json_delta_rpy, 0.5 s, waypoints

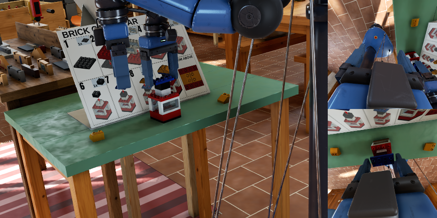R 361 18 120, 1 0 -100, -29 -96 0, 74. L 281 259 199, 0 0 -100, 73 -69 0, 94. Base. Camera -399 967 460, 59 -73 -34, -80 -59 -10

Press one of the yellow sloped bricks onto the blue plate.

{"right": {"position": {"x": -1.2, "y": -3.1, "z": 19.3}, "rotation": {"roll": 0.1, "pitch": 0.0, "yaw": 1.5}, "grip": 0.52}, "left": {"position": {"x": 0.0, "y": -0.1, "z": 0.0}}, "base": {"forward": -0.1, "left": 0.0, "turn_left": 0.0}}
